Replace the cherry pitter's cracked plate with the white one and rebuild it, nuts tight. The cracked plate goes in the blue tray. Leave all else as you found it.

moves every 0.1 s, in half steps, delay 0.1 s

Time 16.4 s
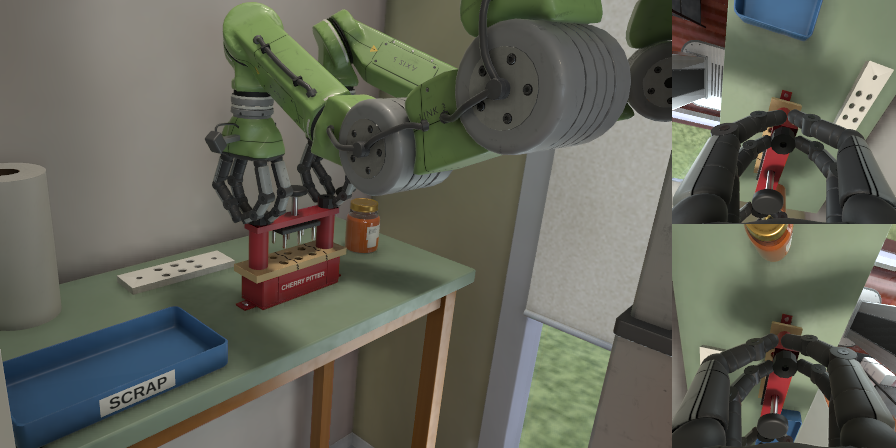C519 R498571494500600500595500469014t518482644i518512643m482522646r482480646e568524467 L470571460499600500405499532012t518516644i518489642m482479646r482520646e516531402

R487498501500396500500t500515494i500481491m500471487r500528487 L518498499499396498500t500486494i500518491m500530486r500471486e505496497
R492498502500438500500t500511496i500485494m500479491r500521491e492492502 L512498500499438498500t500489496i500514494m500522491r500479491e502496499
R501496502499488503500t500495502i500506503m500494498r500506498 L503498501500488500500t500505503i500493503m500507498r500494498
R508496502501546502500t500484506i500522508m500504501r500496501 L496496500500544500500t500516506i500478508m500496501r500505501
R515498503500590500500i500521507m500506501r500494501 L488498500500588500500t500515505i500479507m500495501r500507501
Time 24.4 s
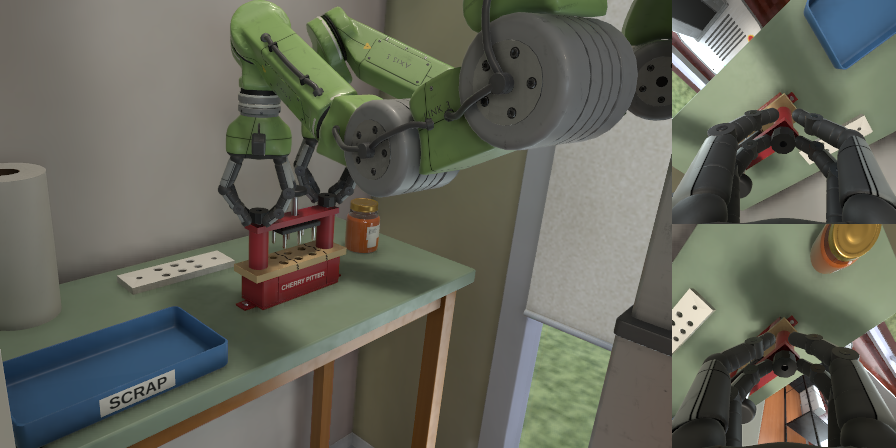C519 R496570494500600500599500517013t518483645i518513645m482521647r482480647e566525468 L472570460500600500402500483013t518516645i518487645m482479647r482520646e517530401

R510498501501546502500t500491502i500513502m500504500r500495500 L493498499500546500500t500510502i500488502m500496500r500505500
R515500503501588502500t500492501i500512502m500505499r500495500 L487498501500588500500i500488501m500495499r500505500
R520500498500612500500r500495500 L485500502500612500500i500493501m500496500
R521500493500622500500m500502500r500498500 L486500503500622500500t500502500m500498500
R518498487500624500500i500501500 L488498507500624500500
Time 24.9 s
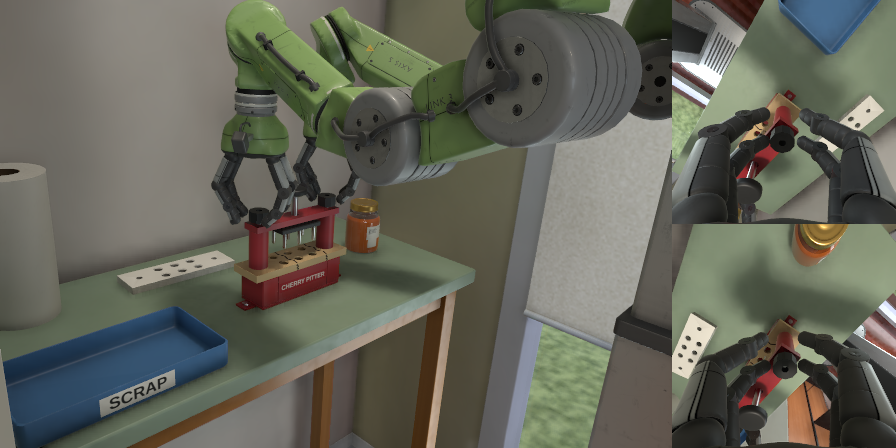C519 R498570494500600500597500474033t518475647i518524647m482525646r482475647e568528468 L470570460500600500403500526033t518525647i518476646m482475646r482525646e516526401

R514498485500624500500 L488498511501624502500
R511500482500622500500e499510498 L492498514501622502500e491492512
R508500482500622500500t500502500i500497500m500497500r500503500 L495498516500622500500t500497500i500503500m500503500r500498500e490498515
R505500481500618500500t500508500i500491500m500491500r500508500e501508497 L498498517500618500500t500491500i500508500m500508500r500492500e492496514
R502498483498604501500t500502499i500497499m500497499r500503499e499500498 L502498515502604499500t500498499i500503499m500503499r500497499e494498510
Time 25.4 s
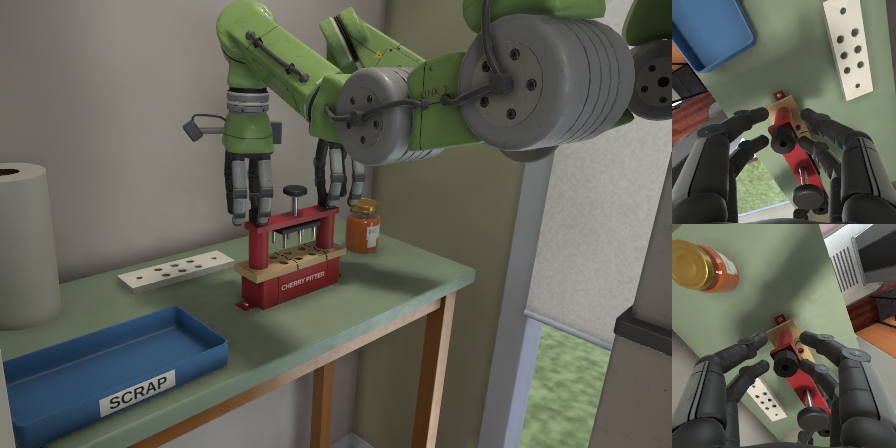C519 R502570491500600501520501402034t518475646i518525647m482525647r482474647e570533466 L467570464500600499480501598034t518525647i518475647m482474647r482525646e514522404

R501498490498562501500t500508498i500487496m500487496r500513496 L502498508503562501500t500491497i500514496m500514496r500486496
R502500499500512500500t500513494i500479490m500477490r500522491 L502500499501512502500t500485493i500523490m500525490r500477490
R502498508500454500500t500520492i500472486m500469485r500529486 L502498492500454500500t500479491i500530486m500532485r500469486
R501498513500412500500t500514494i500480490 L501498486500412500500i500521489
R498498517500388500500t500507497i500490496r500527487 L504498482500388500500t500494498i500508496m500527488r500474488
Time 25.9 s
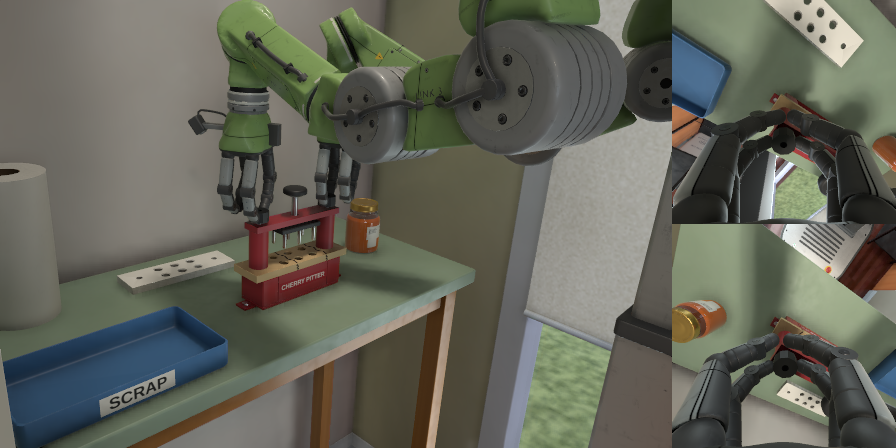C519 R502570489500600500485500401000t518491641i518503639m482521646r482481645e571533465 L467570465500600500515500599000t518508641i518497640m482480646r482520646e513523405

R495496516500378500500t500501500i500499501m500478492r500519493 L508496482500378500500t500501501i500498501m500517494r500483494
R493496516500376500500t500494502i500509504m500488496r500509497 L512498484500376500500t500508503i500489505m500507498r500493498
R489496513501376502500t500487504i500517506m500497499r500499500 L515498487500376500500t500511504i500485506m500503500r500498500
R487498510501378502500t500489503m500497499 L517498490500378500500t500506502i500492503m500509498r500493498e508512493
R486498508501376502500t500501500i500499500m500485495r500512496e495484503 L519498494499376498500t500493497i500510495m500521492r500480492e508502493
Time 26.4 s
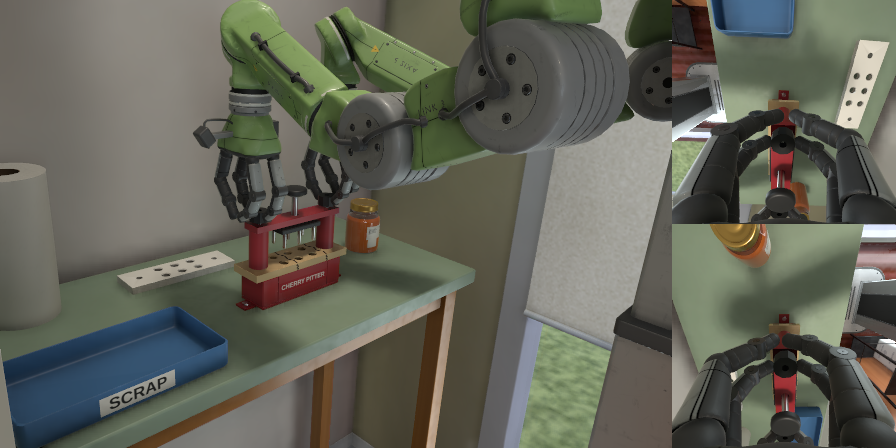C519 R500570493500600500579500439007t518486644i518509642m482522646r482480645e569527467 L469570461500600500421499561009t518515644i518489644m482479646r482520646e515529403

R486498503500382500500t500514494i500481491m500474489r500524490e495498503 L520500498499382498500t500482491i500524487m500532484r500469485e506498494
R487498501500396500500t500518492i500475488m500470486r500529487e490506503 L519500501500396500500m500531485r500470486e507498496
R491498500500438500500t500508497i500489495m500478491r500521492 L512498500500438500500t500496498i500507497m500523490r500478491e503496498
R498498501500482500500t500492503i500511504m500494497r500506498 L504498503500482500500t500509504i500489505m500507498r500494498
Rt500484505i500523507m500504501r500495501e511452499 L501498502t500517505i500477507m500496500r500505500
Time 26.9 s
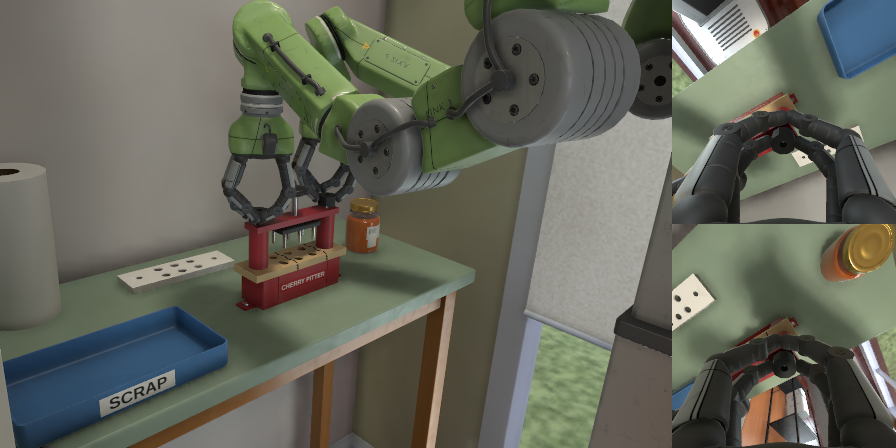C519 R496570494500600500597500526000t518491641i518502639m482520646r482480645e566525468 L473570460500600500403500475000t518508641i518497639m482480646r482519646e517529401

Rt500484505i500522507m500506501r500494501 Lt500517505i500477507m500495501r500507501
Rm500506501r500494501 Lt500511502m500495501r500507501
Rt500497501 Lt500504501i500494501r500504501
R503498498500508500500m500501500r500499500 L502498499500508500500m500499500r500501500
R510498497500546500500 L496498497500544500500t500499500
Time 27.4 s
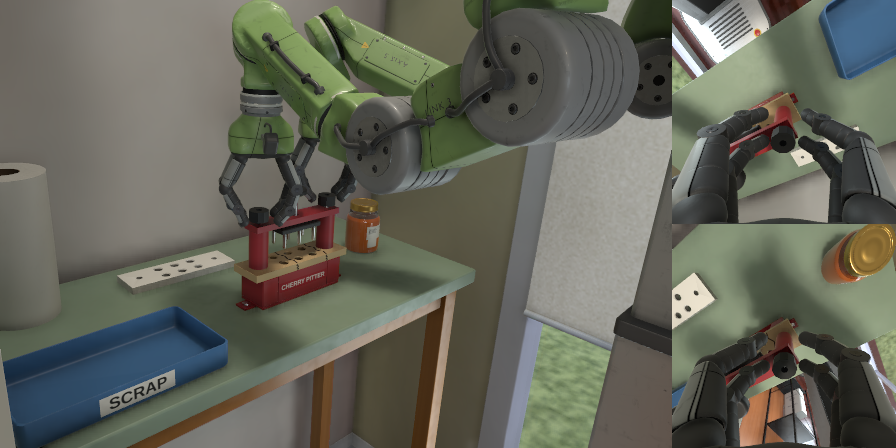C519 R496570494500600500597500526034t518474647i518525647m482526647r482474646e566525468 L472570460500600500403500475036t518526647i518474647m482474647r482526647e517529401

R517498497500586500500 L489498497500586500500
R520500495500612500500 L484500500500612500500
R519500494500620500500 L484500504500622500500
R517500490500622500500e513514495 L486498508501624502500e494488506
R515500487500624500500 L488498511501622502500e492484509
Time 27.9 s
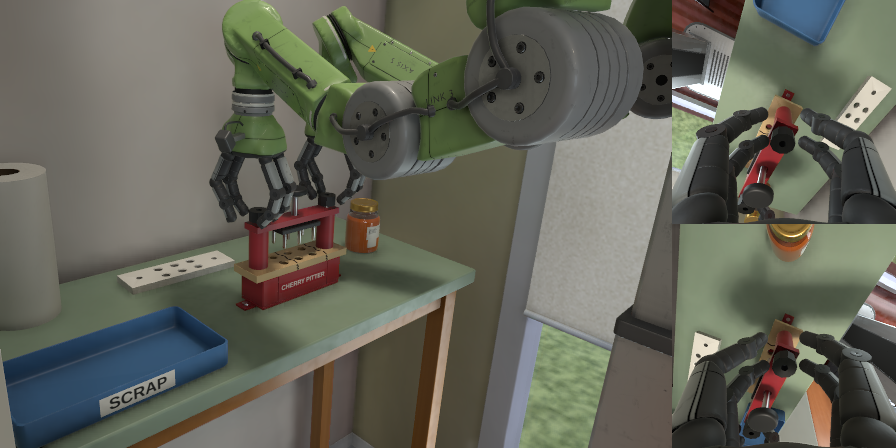C519 R499570494500600500589500453035t518475647i518525647m482526647r482474646e568529467 L469570461501600500412501547035t518525647i518474647m482475647r482526646e516525402

R511498482500624500500 L492498514500624500500e491482512
R508498482500622500500t500503500i500497500m500497500r500502500e499512498 L495498516500624500500t500497500i500503500m500503500r500498500e490488515
R504498482500618500500t500509500i500491500m500492500r500508500e501502497 L498498517501618502500t500492500i500508500m500509500r500492500e493494513
R502500483500604500500t500503500i500498500m500498500r500502500 L502498515501604502500t500498499i500503499m500503499r500497499e494494510
R503500489500562500500t500506498i500490497m500490497r500509498 L502498508500562500500t500491497i500514496m500514496r500486496e497498506
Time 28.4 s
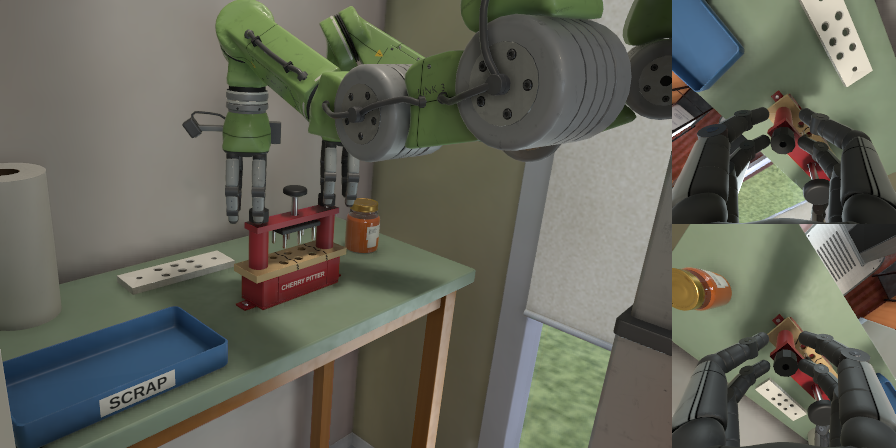C519 R501570490500600500499500400029t518478647i518523647m482524647r482476646e570532465 L467570465500600500501500600030t518522647i518477647m482477647r482524646e514521405

R502500499500512500500t500511495i500482492m500480492r500518493 L503498501502512499500t500485494i500522491m500524490r500477491
R500498509500456500500t500519491i500472486m500470486r500529487 L501498493502454499500t500479491i500529486m500532485r500469486
R501498513500412500500t500516492i500477488m500469485r500529486 L501498486500412500500t500486494i500521490
R500498516500386500500t500509496i500488494m500470486 L504496482500386500500i500511494
R496498518500378500500t500501500i500498500m500478492r500519492 L506496483500378500500t500499500i500502500m500522491r500479492
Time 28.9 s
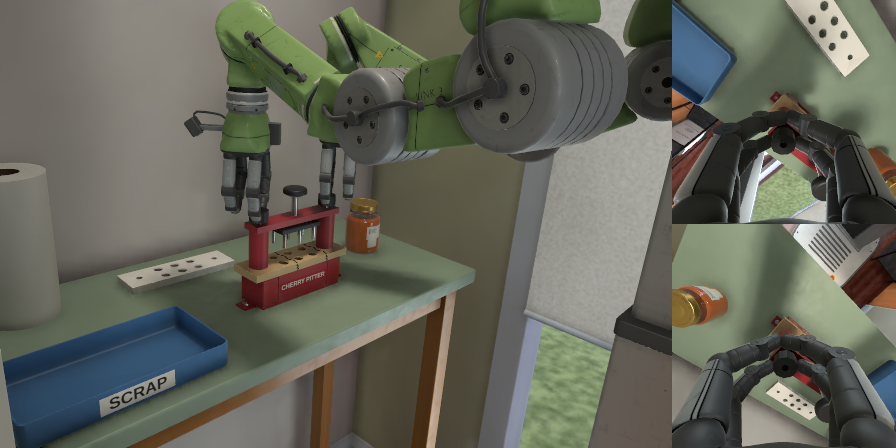C519 R502570490500600500503500400000t518492641i518503639m482521646r482481645e571532465 L467570464500600500497500600000t518508641i518497639m482480646r482520646e514523405

R493496516500378500500t500494502i500507504m500488496r500509497 L512498484500378500500t500506502i500492503m500513495r500489496
R489496513500376500500t500488504i500516506m500498500r500499500 L515498487498376501500t500512504i500484506m500503499r500499500
R485498511501376502500 L517498490500376500500
R486498508499378503500t500502500i500499500m500486496r500512496e497488502 L519498494500378500500t500499500i500501500m500515495r500487496e508506493
R486498503500382500500t500515494i500481491m500473489r500524490 L519498496499382498500t500486494i500519491m500527488r500475489e508496493
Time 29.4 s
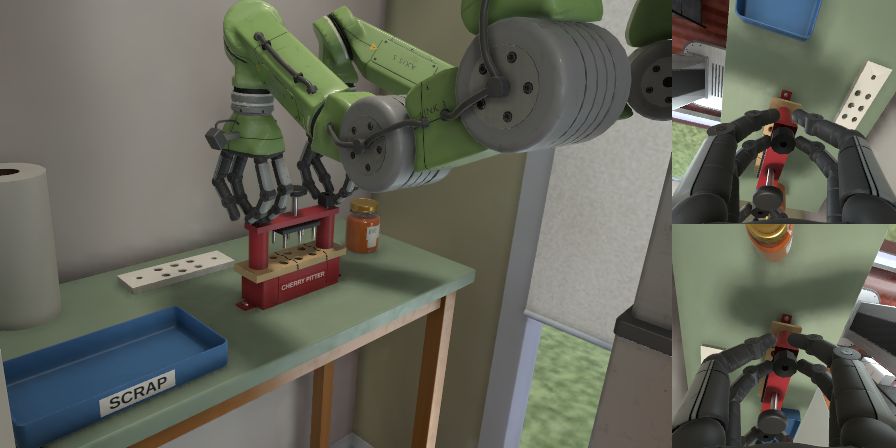C519 R499570494500600500591500458017t518482645i518515644m482522646r482479646e569525467 L470570460500600500409499542017t518518645i518485644m482479646r482521646e516530402

R485498502500396500500t500518492i500475488m500470486r500529487 L516498500499396498500t500482492i500525487m500531485r500470486
R491498500501438502500t500507497i500489495m500478491r500521492 L510498501500438500500t500492496i500511494m500523490r500478490
R500498500501488502500t500491503i500510504m500493497r500506498 L503498501500488500500t500509503i500489504m500508497r500494498
R510498501501546502500t500483505i500522507m500504500r500495501 L496498500500544500500t500517505i500478507m500496500r500505501
R515498503500590500500t500484504i500522506m500506500r500494501 L488498500500588500500t500517505i500478507m500494501r500506501
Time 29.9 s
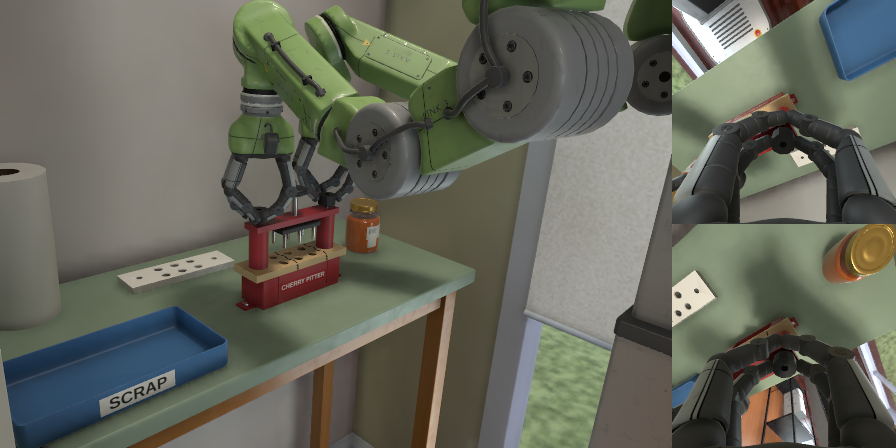C519 R496570494500600500597500525000t518490642i518504640m482520646r482480645e567522467 L473570460500600500403500476000t518510642i518496640m482480646r482520646e517530401

R520498498500614500500m500506501r500494501 L485498502500612500500r500507501
R519500494500620500500i500506501 L484500504500620500500m500496501
R518500487500622500500m500501501r500499501 L486498508500624500500t500501500i500498500m500499500r500501500
R516500484500624500500m500499500 L490498510501624502500t500499500
R513498481500624500500r500501500 L492498514501624502500t500499500
